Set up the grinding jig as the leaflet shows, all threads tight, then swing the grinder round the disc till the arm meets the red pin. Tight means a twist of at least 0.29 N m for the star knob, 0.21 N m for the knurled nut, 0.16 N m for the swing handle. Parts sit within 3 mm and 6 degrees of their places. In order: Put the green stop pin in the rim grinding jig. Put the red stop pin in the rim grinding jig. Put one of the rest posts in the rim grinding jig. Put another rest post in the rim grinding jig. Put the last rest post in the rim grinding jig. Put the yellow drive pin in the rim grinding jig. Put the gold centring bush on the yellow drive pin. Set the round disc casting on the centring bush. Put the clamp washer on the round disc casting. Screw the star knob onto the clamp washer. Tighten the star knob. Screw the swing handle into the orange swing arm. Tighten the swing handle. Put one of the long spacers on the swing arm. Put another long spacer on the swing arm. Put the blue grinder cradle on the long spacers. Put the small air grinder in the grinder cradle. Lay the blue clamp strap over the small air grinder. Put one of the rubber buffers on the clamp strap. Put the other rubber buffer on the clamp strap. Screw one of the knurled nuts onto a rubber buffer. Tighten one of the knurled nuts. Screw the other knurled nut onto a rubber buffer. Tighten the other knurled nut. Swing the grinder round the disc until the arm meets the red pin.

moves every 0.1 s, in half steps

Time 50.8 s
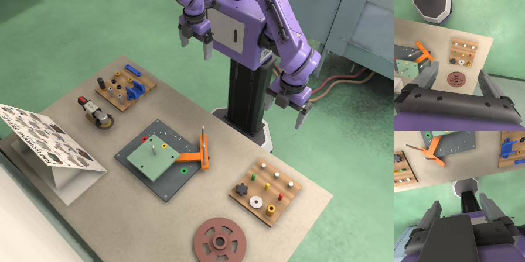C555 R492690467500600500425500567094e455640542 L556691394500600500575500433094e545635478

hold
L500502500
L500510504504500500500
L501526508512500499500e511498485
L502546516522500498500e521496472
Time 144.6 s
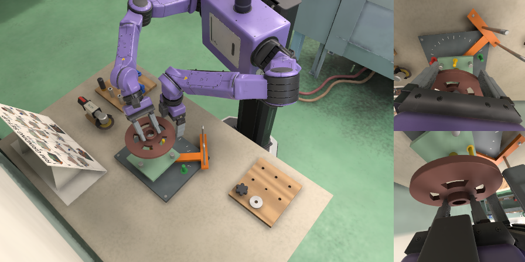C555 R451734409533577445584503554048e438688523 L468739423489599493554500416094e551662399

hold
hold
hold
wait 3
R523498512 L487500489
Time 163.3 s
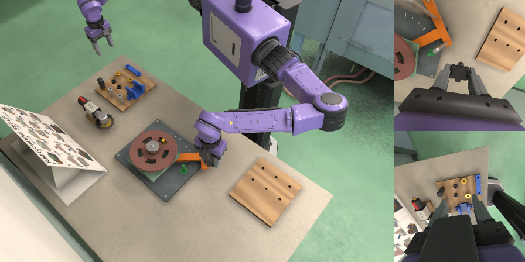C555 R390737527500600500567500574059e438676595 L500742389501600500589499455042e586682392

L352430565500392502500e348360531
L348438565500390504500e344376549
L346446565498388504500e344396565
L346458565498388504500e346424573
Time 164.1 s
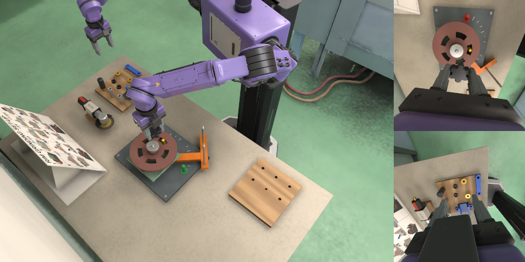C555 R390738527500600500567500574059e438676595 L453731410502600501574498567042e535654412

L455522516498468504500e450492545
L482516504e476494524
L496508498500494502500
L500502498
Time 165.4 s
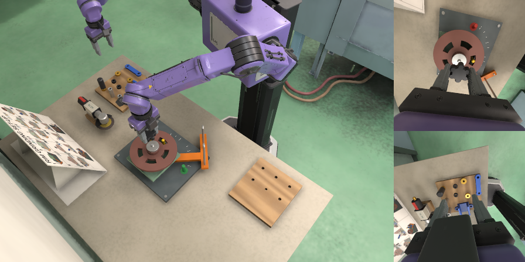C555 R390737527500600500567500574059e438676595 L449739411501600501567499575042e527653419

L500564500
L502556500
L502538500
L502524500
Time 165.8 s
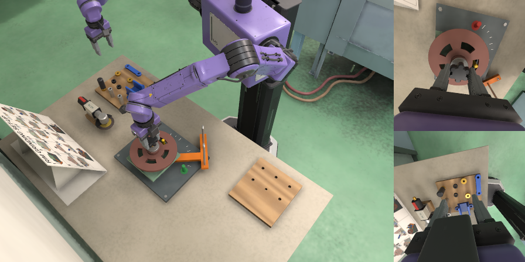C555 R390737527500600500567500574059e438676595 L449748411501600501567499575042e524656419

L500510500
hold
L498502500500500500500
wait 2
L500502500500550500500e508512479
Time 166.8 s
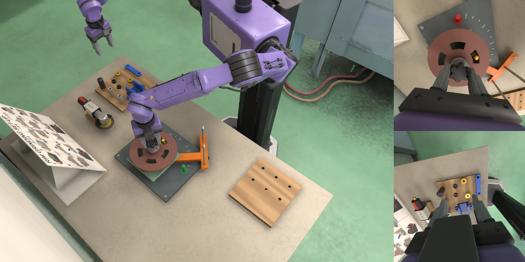C555 R390737527500600500567500574059e438676595 L449749411500600500596500529042e526660412

L500502500500652502500
L500500500500652502500e516548454
L500500500500652502500
L500500500502654502500
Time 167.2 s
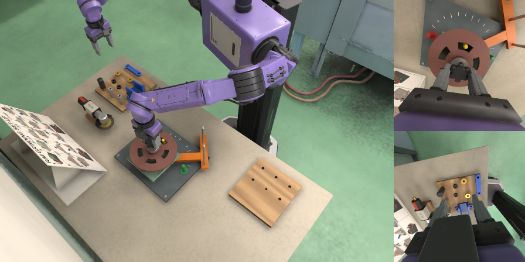C555 R390737527500600500567500574059e438676595 L449749411501600500577500436042e528668405

L500500500502654502500e511546467
L500500500502652502500
L500500500502652502500e509550471
L500500500502652500500
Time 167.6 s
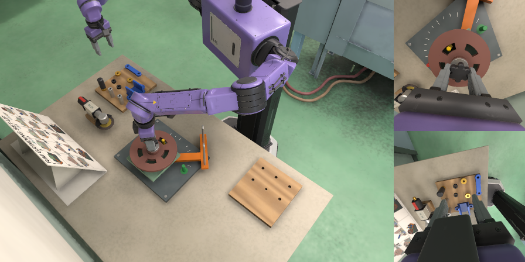C555 R390737527500600500567500574059e438676595 L449749411500600500498500400042e530674400

L500500500502652500500e506546479
L500500500502652500500
L500500500502652500500e504544483
L500500500502652500500
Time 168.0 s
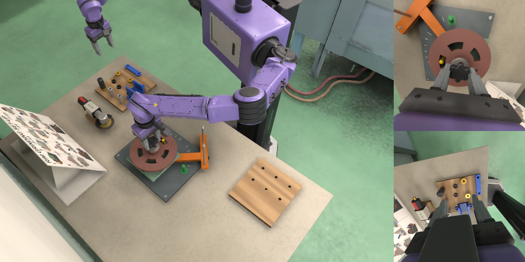C555 R390737527500600500567500574059e438676595 L449749411500600500421500439042e531682397

L500500500502650500500e503542488
L500500500502650500500
L500500500500652500500e503544490
L500500500500652500500
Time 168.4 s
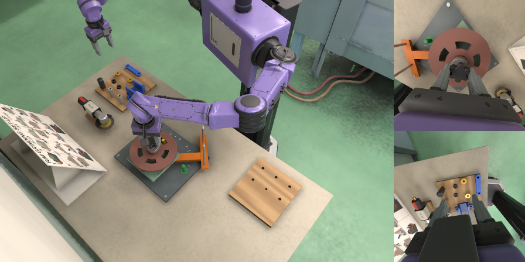C555 R390737527500600500567500574059e438676595 L449749411500600500403500523042e532688395

L500500500500652500500
L500500500500652500500e498536496
L500500500500652500500
L502500500500652500500e496538498
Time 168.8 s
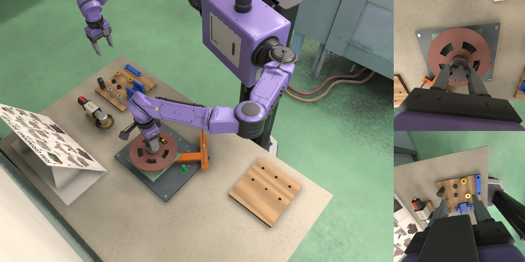C555 R390737527500600500567500574059e438676595 L449749411500600500456500590042e531695394

Re502494498 L502500500500644500500
L502500500500602500500
L502500500500554500500
L502500500500518500500
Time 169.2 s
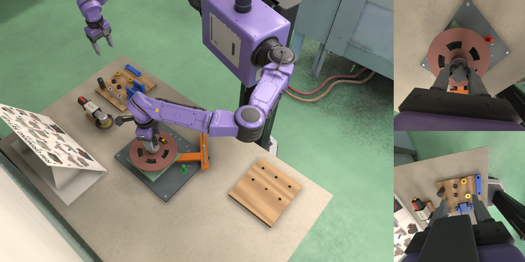C555 R390737527500600500567500574059e438675595 L449749411500600500521500598042e531699394

hold
hold
L502500500500450500515e500494500
L502500500500402500500
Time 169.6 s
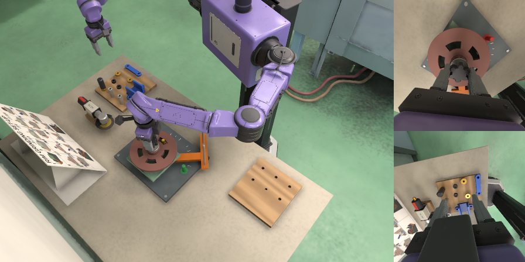C555 R390738527500600500567500574059e438675595 L449749411500600500522500597042e531699394

L502500500500362500500e498470502
L500498500500354500500
L500498500500352500500e496466504
L500498500500352500500
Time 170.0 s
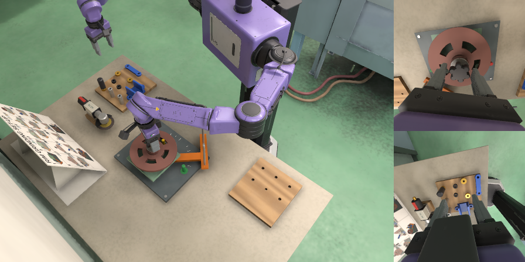C555 R390737527500600500567500574059e438675595 L449749411500600500450500586057e532693394

L500500500502350500500e498470504
L500500500502350500500
L500500500502350500500e495466509
L500498500500352498500
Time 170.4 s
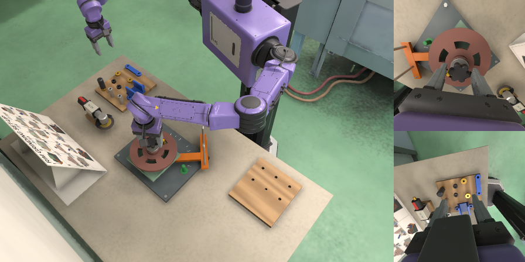C555 R390737527500600500567500574059e438675595 L449749411500600501400500506057e532687395

L500500500500352498500e499466510
L500498500500352498500
L500500500500350500500
L500500500500350500500e495462515
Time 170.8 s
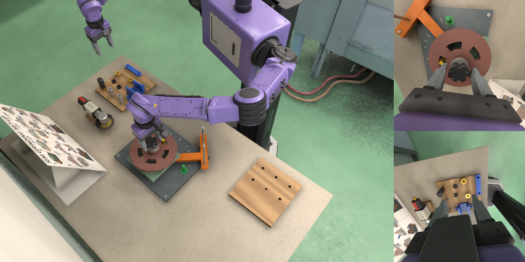C555 R390737527500600500567500574059e438675595 L449749411500600500431500427057e531681398

L500500500500352500500
L502498500500352498500
L502498500500352498500e494460523
L500498500500352500500
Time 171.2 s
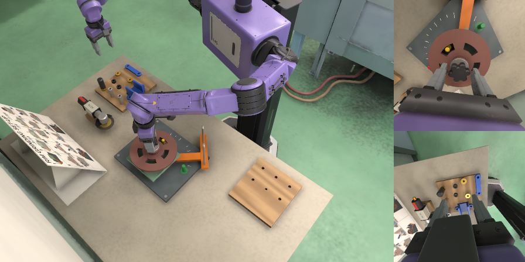C555 R390737527500600500567500574059e438675595 L449749411500600500512500401057e530673401

L500500500500352500500e492464525
L500500500500350500500
L500500500500350500500e489460531
L500498500500350500500
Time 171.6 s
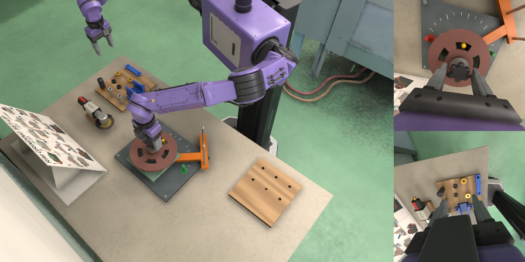C555 R390737527500600500567500574059e438675595 L449749411500600500584500445057e528667406

L500498500500352500500e489462535
L500498500500360500500
L500500500500400500500
hold
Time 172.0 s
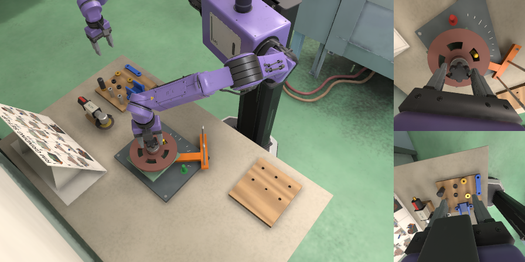C555 R390737527500600500567500574059e438675595 L449749411500600500599500516057e526661412

L500500500500484500500
hold
hold
L502500500500550500460
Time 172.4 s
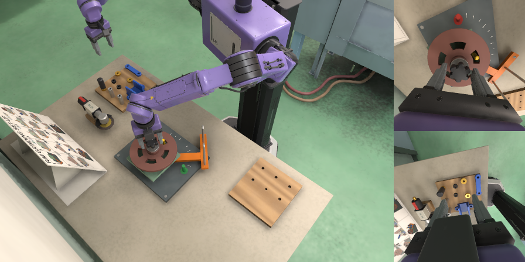C555 R390737527500600500567500574059e438675595 L449749411500600500595500530057e526660413

L502500500500598502460e515528466
L500500500500638502460
L500500500500650502490e518546454
L500500500500652500490
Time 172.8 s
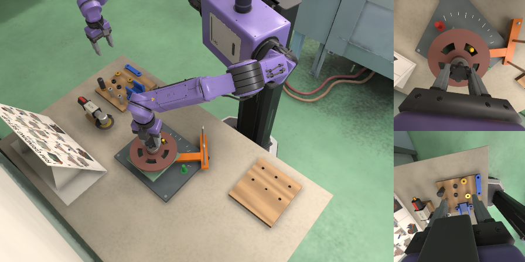C555 R390737527500600500567500574059e438675595 L449749411500600500594500466043e528665408

L500500500500652500490e512546463
L500500500502650500500
L500500500502652500500e511546469
L500500500500652500500
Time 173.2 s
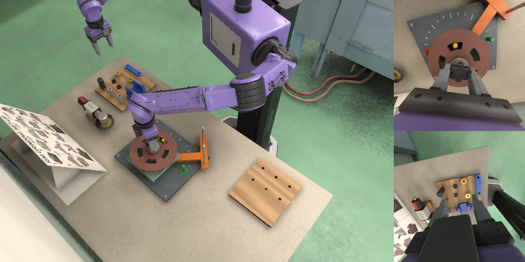C555 R390737527500600500567500574059e438675595 L449749411500600500533500406043e529672402

L500500500502652502500e510544475
L500500500502650502500
L502500500502650500500e508546479
L502500500500650500500
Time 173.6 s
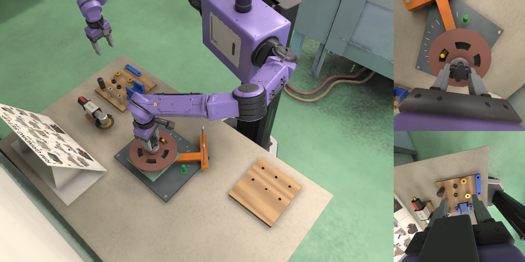C555 R390737527500600500567500574059e438675595 L449749411500600500448500415043e531679398

L502500500500652500500e504546483
L502500500500652500500
L502500500500652500500
L500500500500650500500e501538492
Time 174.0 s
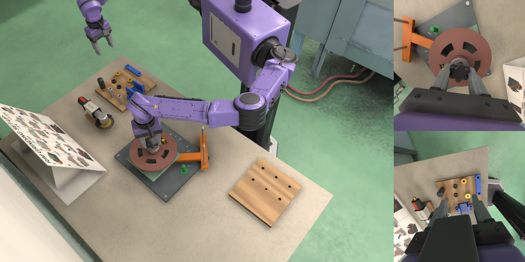C555 R390738527500600500567500574059e438675595 L449749411500600500401500487043e531686396

L500500500500650500500
L500500500500650502500e503542492
L500500500500652502500
L500500500500652502500e503542494
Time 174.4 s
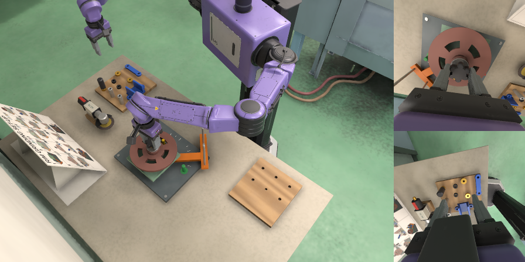C555 R390737527500600500567500574059e438675595 L449749411500600500427500568043e531692395

L500500500500652502500
L500500500500652502500
L500500500500650500500e500536498
L502500500500650500500
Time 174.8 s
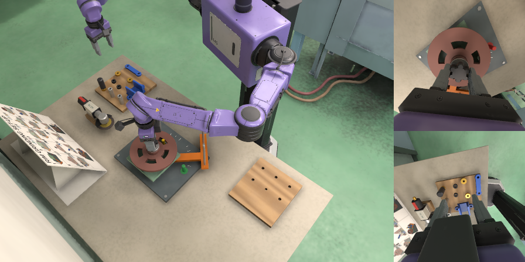C555 R390737527500600500567500574059e438675595 L449749411500600500507500600043e531698394

L502500500500642500500
L502500500500602500500e500524500
L502500500500556500500
hold
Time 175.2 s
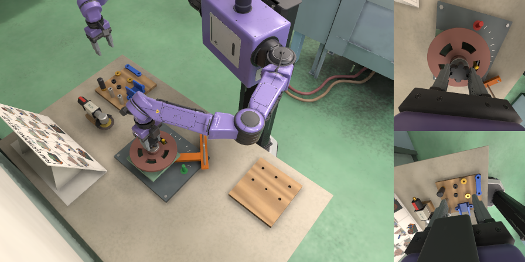C555 R390738527500600500567500574059e439676595 L449749411500600500566500575043e531703394

hold
hold
L500500500500450500515
L500500500500402500500e500478500
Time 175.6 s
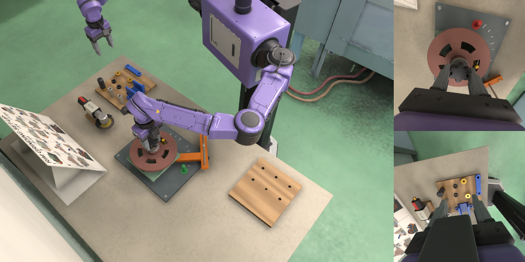C555 R390737527500600500567500574059e439676595 L449749411500600500564500577044e531703394

L500500500500360500500
L500498500500350500500
L500498500500348500500e500462502
L500498500500350500500
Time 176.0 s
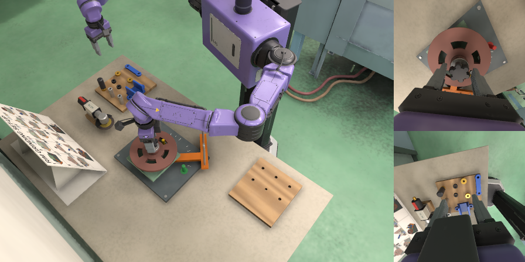C555 R390737527500600500567500574059e439676595 L449749411500600500486500599058e531696394

L500500500500350500500e500468504
L500500500500350500500
L502500500502348500500e500470504
L500498500500348500500
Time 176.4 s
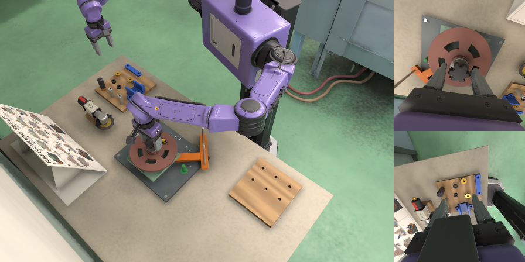C555 R390737527500600500567500574059e439676595 L449750411500600500415500552058e532690395

L502500500500348500500
L500500500500350500500e497462510
L500500500500350500500
L500498500502350500500e495466513
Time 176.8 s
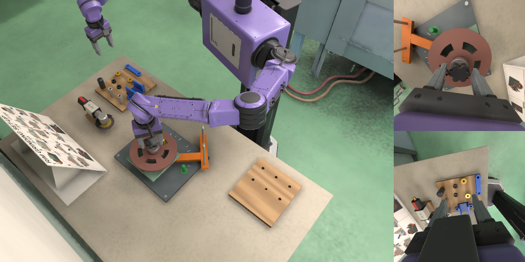C555 R390737527500600500567500574059e439676595 L449750411500600500403500478058e531684397

L500498500500350498500
L500498500502348500500e496462517
L500500500500350498500
L500500500500348500500e496462518
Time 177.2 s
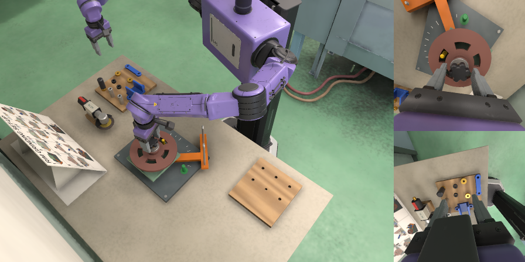C555 R390737527500600500567500574059e439676595 L449750411500600500466500406058e531677399

L500498500500350500500
L500498500500348500500
L502498500500350500500e491458529
L502500500500350500500
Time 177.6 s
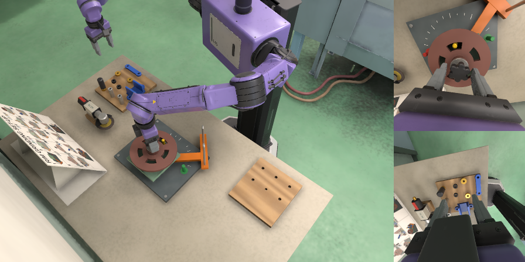C555 R390737527500600500567500574059e439676595 L449750411500600500551500414058e529670404

L500500500500350500500e489462533
L500500500502350500500
L500498500502348500500e484462540
L500498500500348500500
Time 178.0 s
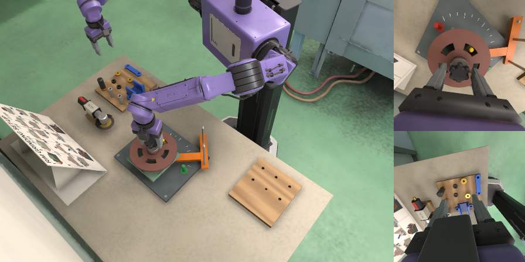C555 R390737527500600500567500574059e439676595 L449750411500600501599500485058e527663410

L500498500500350498500e483464548
L500500500500358498500
L500500500500400500500
L500500500500446500500
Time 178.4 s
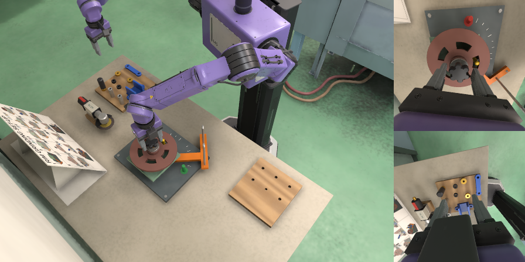C555 R390737527500600500567500574059e439676595 L449750411500600501578499562058e524657418

hold
hold
hold
L500500500500550500460e510512477
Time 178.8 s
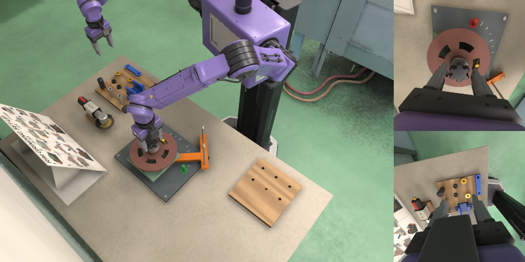C555 R390737527500600500567500574059e439676595 L449750411500600501573499568058e524657419

L500500500500598500460
L502500500500636502460e521534448
L502500500500646502490
L500500500500648502490e519542450
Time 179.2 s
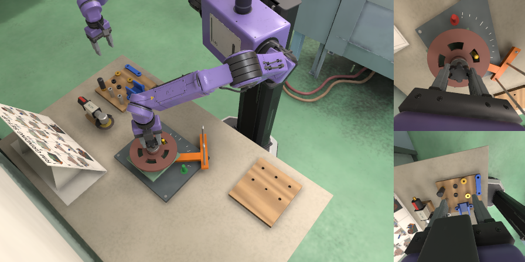C555 R390738527500600500567500574059e439676595 L449750411500600500598500521045e526661412

L500500500500650502490
L500500500500650502500
L500500500500650502500e516544460
L500500500502648500500
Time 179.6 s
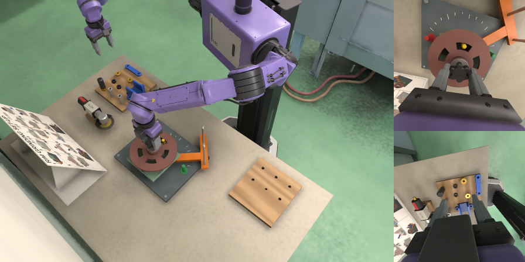C555 R390737527500600500567500574059e439676595 L449750411500600500571500430045e529668406

L500500500502648500500
L500500500502648500500e509544471
L500500500502648502500
L500500500502648502500e509548473
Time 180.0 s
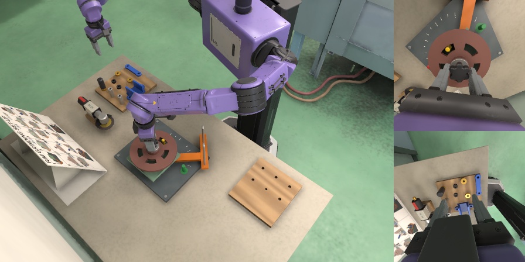C555 R390737527500600500567500574059e439676595 L449750411500600500492500400045e530675401

L500500500502650500500
L500500500500650500500e504544482
L500500500500650500500
L500500500500648500500e503542486
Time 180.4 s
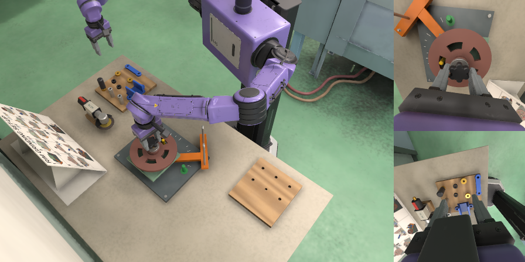C555 R390737527500600500567500574059e439676595 L449750411500600500419500442045e531682397

L500500500500648500500
L500500500500648500500e501540490
L500500500500650500500
L500500500500650500500e501540492
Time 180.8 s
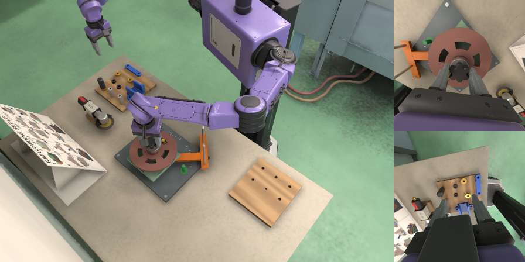C555 R390737527500600500567500574059e439676595 L449750411500600500403500525045e531689395

L502500500500650500500
L502500500500648500500e499540494
L502500500500648500500
L502500500500648500500
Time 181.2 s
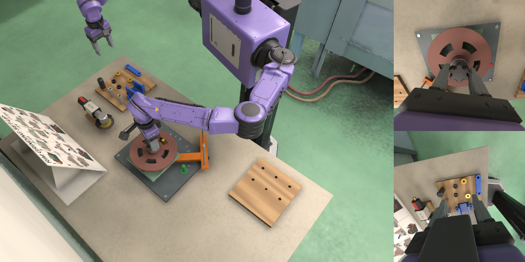C555 R390738527500600500567500574059e439676595 L449750411500600500457500590045e531695394

L502500500500650500500e498536498
L502500500500650500500
L502500500500642500500e498538498
L502500500500600500500
